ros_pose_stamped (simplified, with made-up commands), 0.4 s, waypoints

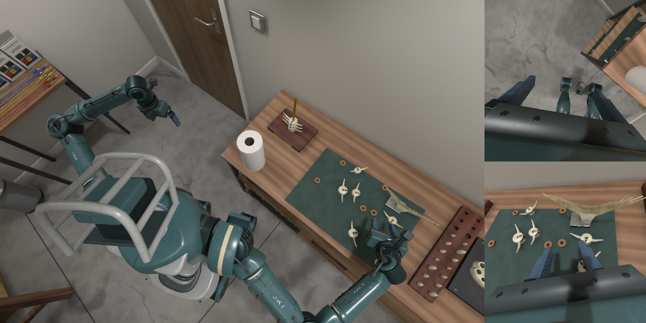R 274 -687 92, 74 -7 -66, -10 -100 -1, 50. L 418 214 252, 0 0 -100, 0 -100 0, 110. Base. Camera 63 -352 1032, 31 24 -92, 30 -94 -14
right_pose: {position: {x: 0.2742, y: -0.6868, z: 0.0918}, orientation: {x: 0.911, y: -0.045, z: 0.410, w: 0.017}}
right_gripper: {position: 0.0499}
left_pose: {position: {x: 0.4182, y: 0.2142, z: 0.2525}, orientation: {x: 1.000, y: 0.000, z: 0.000, w: 0.001}}
left_gripper: {position: 0.1100}
base: {forward: 0.0000, left: 0.0000, turn_left: 0.000}

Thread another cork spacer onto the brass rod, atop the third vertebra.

right_pose: {position: {x: 0.2217, y: -0.7598, z: 0.0703}, orientation: {x: 0.911, y: 0.044, z: 0.410, w: -0.018}}
left_pose: {position: {x: 0.4182, y: 0.2141, z: 0.2523}, orientation: {x: 1.000, y: 0.000, z: 0.000, w: 0.000}}
